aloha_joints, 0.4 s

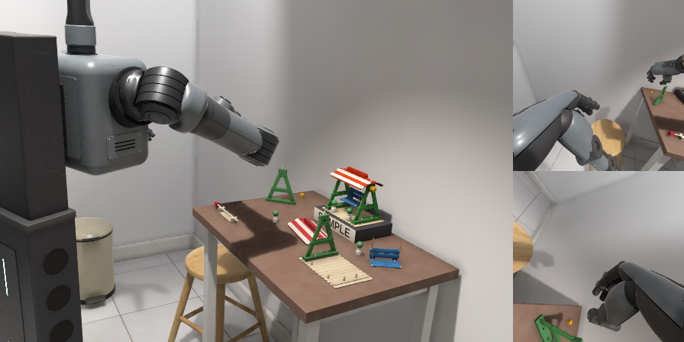R joints 56 28 -64 89 9 -76 28, 682 -44 167, 37 -53 -76, 85 53 4, 24, tips 17 27 124, 25 67 125, 6 67 124, -13 40 66. L joints -20 51 17 131 75 -59 35, 468 303 185, 5 -64 -77, -100 -9 1, 96, tips 17 13 122, 29 -106 123, 6 -107 125, -18 -107 121. Torso joints 656. Base. Camera -624 -963 579, 79 55 -29, 58 -81 5
[-0.351, 0.895, 0.295, 2.292, 1.303, -1.024, 0.608, 1.00, 0.017, 0.013, 0.122, 0.029, -0.106, 0.123, 0.006, -0.107, 0.125, -0.018, -0.107, 0.121, 0.976, 0.497, -1.119, 1.554, 0.157, -1.331, 0.489, 0.25, 0.017, 0.027, 0.124, 0.025, 0.067, 0.125, 0.006, 0.067, 0.124, -0.013, 0.040, 0.066, 0.656, 0.000, 0.000, 0.000]

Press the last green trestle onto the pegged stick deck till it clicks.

[-0.352, 0.894, 0.294, 2.290, 1.303, -1.023, 0.606, 1.00, 0.017, 0.013, 0.122, 0.029, -0.106, 0.124, 0.006, -0.107, 0.125, -0.018, -0.107, 0.121, 0.920, 0.583, -1.078, 1.540, 0.141, -1.358, 0.553, 0.25, 0.016, 0.026, 0.124, 0.026, 0.067, 0.125, 0.006, 0.067, 0.124, -0.013, 0.040, 0.066, 0.658, 0.000, 0.000, 0.000]
